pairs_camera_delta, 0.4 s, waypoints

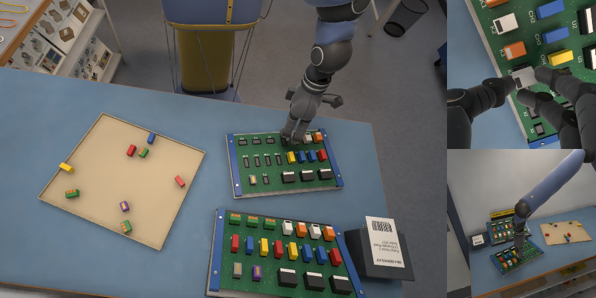R 196 -56 684, -7 52 85, -26 82 -52, 10, tips 0 -18 176, 15 24 180, -15 5 173. Camera 657, 9 -43 -90

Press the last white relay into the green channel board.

position x=-4 y=+9 z=+17 rotation rx=+0.6 ry=-0.1 rz=-0.5 grip=-9 thumb thumb_x=+0 thumb_y=+12 thumb_z=-5 index index_x=+0 index_y=-24 index_z=-9 middle middle_x=+0 middle_y=+0 middle_z=+0
